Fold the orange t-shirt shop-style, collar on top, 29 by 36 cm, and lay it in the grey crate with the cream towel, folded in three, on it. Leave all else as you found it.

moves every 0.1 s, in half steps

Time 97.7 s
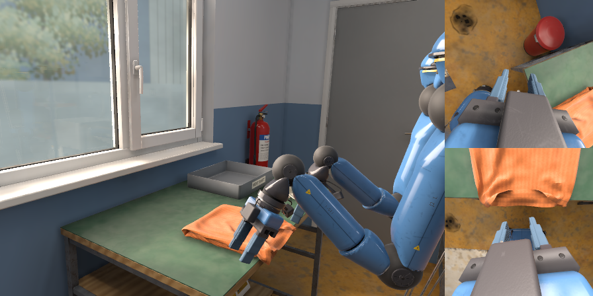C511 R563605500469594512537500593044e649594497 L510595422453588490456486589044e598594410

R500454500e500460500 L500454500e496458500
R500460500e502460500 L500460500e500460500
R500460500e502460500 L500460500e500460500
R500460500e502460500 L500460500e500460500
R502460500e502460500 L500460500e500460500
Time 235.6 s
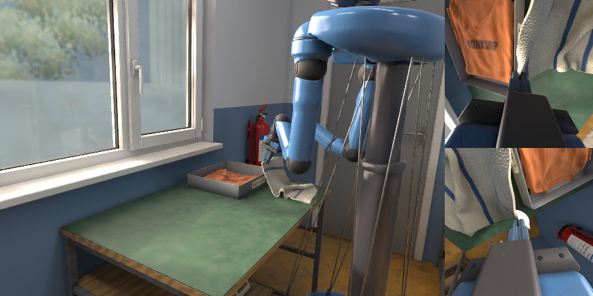C511 R589592678473593526433463564002e658571613 L556592641473593525568537436004e577571554

R498436478515512515500 L474436482515512515500
R496436474513512513500 L472438483515512515500
R493438471513512513500 L468438483515512515500
R493440471515512513500 L468440481513512515500
R493448473513510511500 L470446481511510513500
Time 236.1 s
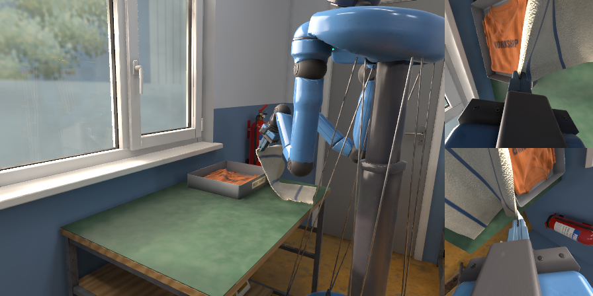C511 R588574671465584542446446564002e662572609 L548574637466584542554554436004e577572548

R496458476511510509500 L472456483511508509500
R498470484509508507500 L477470486509506507500
R499480492506506503500 L483480492505504506500
R502490498 L489490495502500504500
hold
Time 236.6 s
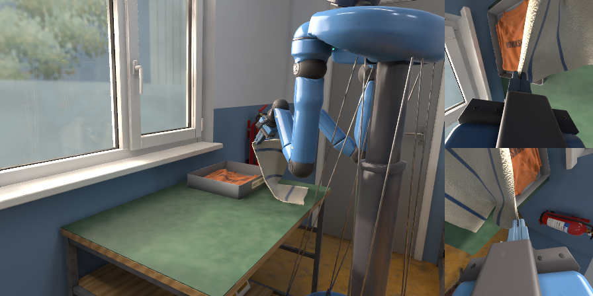C511 R587566666463579549453438563002e662572608 L543566634464579550547562437004e577572545

hold
hold
hold
hold
hold
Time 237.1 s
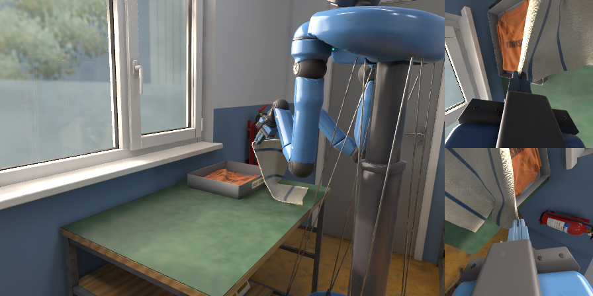C511 R587566666463579549453438563002e662572608 L543566634464579550547562437004e577572545

hold
hold
hold
hold
hold
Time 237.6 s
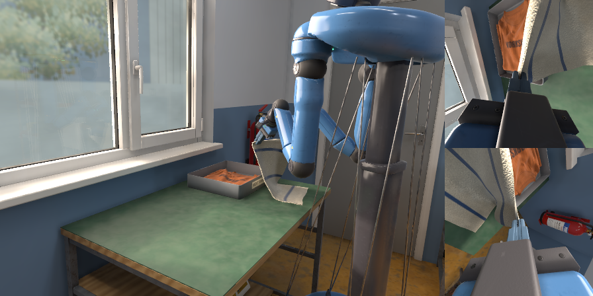C511 R587566666463579549453438563002e662572608 L543566634464579550547562437004e577572545

hold
hold
hold
hold
hold
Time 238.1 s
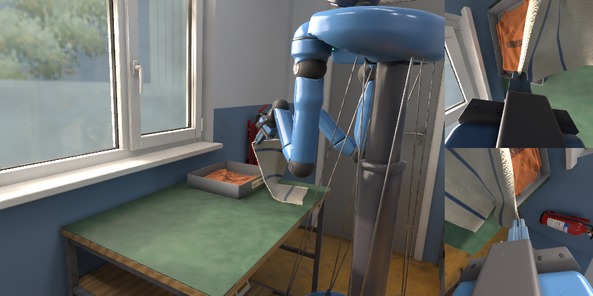C511 R587566666463579549453438563002e662572608 L543566634464579550547562437004e577572545

hold
hold
hold
hold
hold
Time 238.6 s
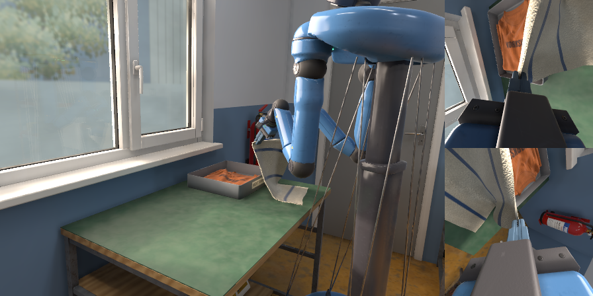C511 R587566666463579549453438563002e662572608 L543566634464579550547562437004e577572545

R498500500 L502500502
R494498499 L507498505
R496498498 L504498504
L502500502
hold
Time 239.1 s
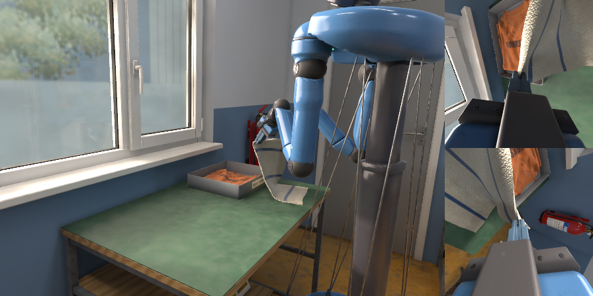C511 R586566665464579549453439564002e661572609 L544566635463579549547562437004e577572546

hold
hold
hold
hold
hold
